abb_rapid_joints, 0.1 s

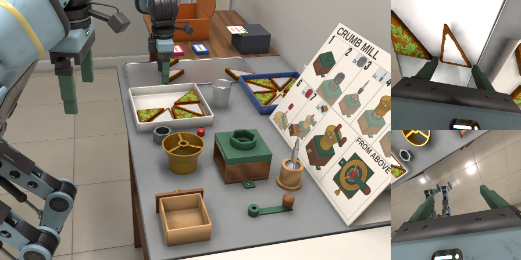R joints 155 67 -81 121 -57 115 -118, 354 -319 235, 0 0 -100, 0 -100 0, 110. L joints 138 48 -105 117 98 -83 80, 463 212 25, 0 0 -100, 23 -97 0, 80. Torso joints 328. Base. Camera 552 -973 580, 1 84 -54, 100 1 4
T_ROB_R: MoveAbsJ [154.7,67.4,-81.0,121.1,-56.8,115.1,-117.7], vmax, fine, tool0;
T_ROB_R: g_MoveTo 110.0;
T_ROB_L: MoveAbsJ [138.0,48.0,-104.9,116.6,97.9,-82.7,79.8], vmax, fine, tool0;
T_ROB_L: g_MoveTo 80.3;
Set_torso [328.2];
Set_base [0.0,0.0,0.0];

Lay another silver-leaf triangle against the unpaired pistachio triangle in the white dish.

T_ROB_L: MoveAbsJ [137.5,48.0,-105.1,116.6,97.3,-82.3,79.8], vmax, fine, tool0;
T_ROB_L: g_MoveTo 76.8;
